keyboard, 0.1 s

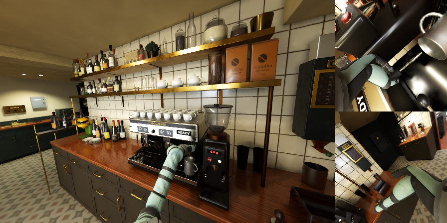R 362 166 -83, 0 24 97, 98 19 -5, 81, tips 13 -10 103, 18 89 104, 3 90 105. L 136 352 732, 9 11 99, -100 0 9, 11, tips 12 -27 104, 17 -50 106, 4 -51 105. Camera 637, -1 15 99, 100 5 0

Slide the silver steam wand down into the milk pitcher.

L> f9 k3 x11
